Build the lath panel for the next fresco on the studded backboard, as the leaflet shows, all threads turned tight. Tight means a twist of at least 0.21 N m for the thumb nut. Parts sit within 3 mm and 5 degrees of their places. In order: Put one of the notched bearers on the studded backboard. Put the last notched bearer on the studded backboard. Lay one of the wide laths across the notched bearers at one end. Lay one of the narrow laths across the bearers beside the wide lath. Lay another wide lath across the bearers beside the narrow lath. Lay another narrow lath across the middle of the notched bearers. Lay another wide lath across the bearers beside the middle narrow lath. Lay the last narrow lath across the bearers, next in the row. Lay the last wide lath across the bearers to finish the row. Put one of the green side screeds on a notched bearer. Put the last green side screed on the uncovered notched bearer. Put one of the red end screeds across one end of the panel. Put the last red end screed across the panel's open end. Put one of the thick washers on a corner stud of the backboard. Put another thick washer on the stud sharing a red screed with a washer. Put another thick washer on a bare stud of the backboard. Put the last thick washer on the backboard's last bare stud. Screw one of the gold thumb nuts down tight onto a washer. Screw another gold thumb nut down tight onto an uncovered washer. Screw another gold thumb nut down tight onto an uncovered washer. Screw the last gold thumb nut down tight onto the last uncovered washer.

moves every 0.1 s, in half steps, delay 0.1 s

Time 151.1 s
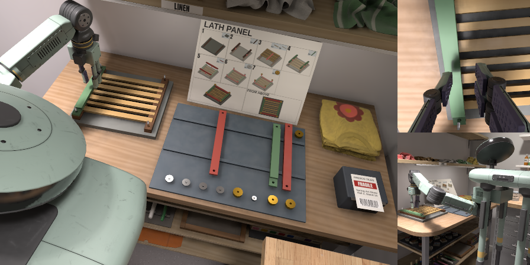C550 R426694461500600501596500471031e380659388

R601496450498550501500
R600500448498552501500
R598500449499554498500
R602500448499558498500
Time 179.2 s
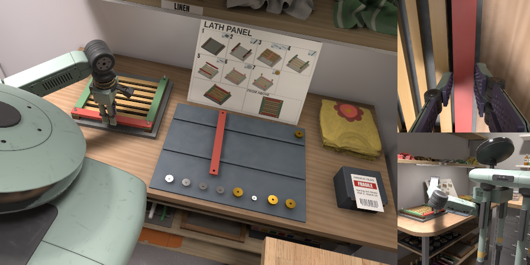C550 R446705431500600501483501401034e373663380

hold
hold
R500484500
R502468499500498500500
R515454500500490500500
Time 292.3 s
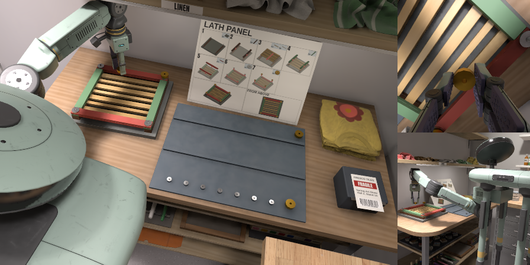C550 R443693482500600499447501585028e402652405

R430502567503472501500
R443502556503482501500
R456504542500490500500
R473510528
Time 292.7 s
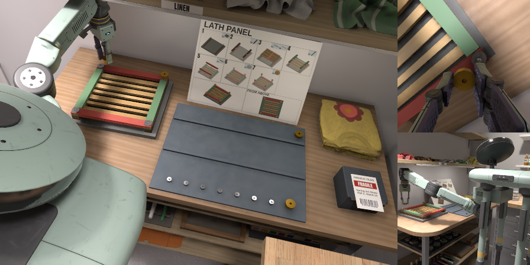C550 R431693493500600499435501576028e406654409

R485512517
R497508508
R501502502503500501500
hold
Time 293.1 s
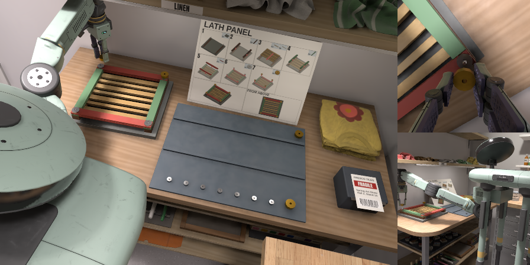C550 R428695497500600500434500575028e409656411

hold
hold
R497500497
R493502494
R491502493
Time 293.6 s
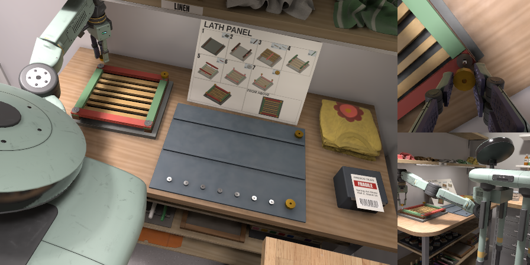C550 R428695496500600500434500575028e408656411

R491502493
R491502493
R493502492
R493504492
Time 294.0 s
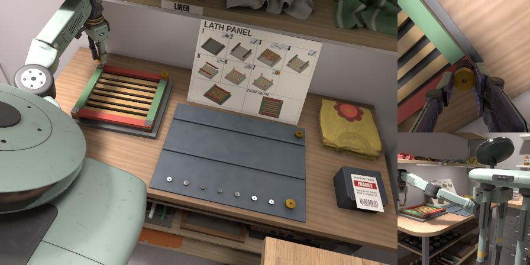C550 R426696495500600500434500575028e405656409

R496508495
R497510499
R501512502
R500512500
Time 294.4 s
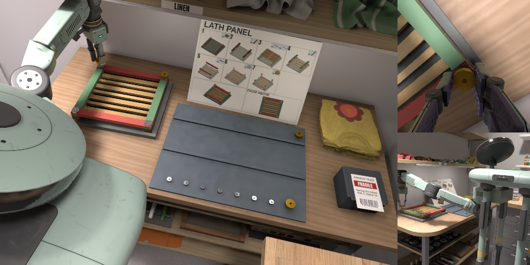C550 R425697494500600500434500575028e404656408

R500512500
R500508500
R500500500
hold
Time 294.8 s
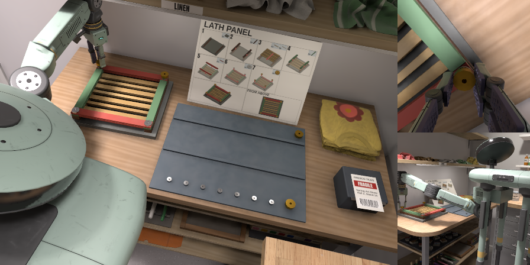C550 R425699494500600500434500575028e403657408

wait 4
R500500500500508500500
R500500500500546500500
R500500500500586500500
R500500500500608500500
